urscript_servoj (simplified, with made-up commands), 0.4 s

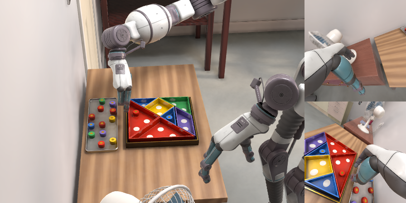R joints 38 41 -34 84 80 -69 -55, 671 -255 80, 1 4 -100, 34 94 4, 15, tips 21 33 153, 23 83 155, 9 53 91. L joints 34 61 -32 123 41 -75 45, 590 317 247, 0 0 -100, -100 0 0, 119, tips 21 13 152, 30 -130 154, 6 -130 154. Torso joints 568. Base. Camera 1117 1041 1132, -31 -73 -61, -91 40 -1
right: servoj([0.6705, 0.7107, -0.5856, 1.4639, 1.4036, -1.2008, -0.9521])
right: rq_move(223)
right: set_thumb([0.021, 0.033, 0.153])
right: set_index([0.023, 0.083, 0.155])
right: set_middle([0.009, 0.053, 0.091])
left: servoj([0.5889, 1.0655, -0.5583, 2.1425, 0.7179, -1.3168, 0.7925])
left: rq_move(0)
left: set_thumb([0.021, 0.013, 0.152])
left: set_index([0.030, -0.130, 0.154])
left: set_middle([0.006, -0.130, 0.154])
set_torso([0.568])
set_base([0.000, 0.000, 0.0000])

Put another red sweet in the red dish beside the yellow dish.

right: servoj([0.7402, 0.6257, -0.6018, 1.3306, 1.2104, -1.0556, -0.6693])
right: rq_move(222)
right: set_thumb([0.021, 0.032, 0.153])
right: set_middle([0.009, 0.054, 0.093])
left: servoj([0.5863, 1.0645, -0.5601, 2.1398, 0.7176, -1.3148, 0.7918])
set_torso([0.569])
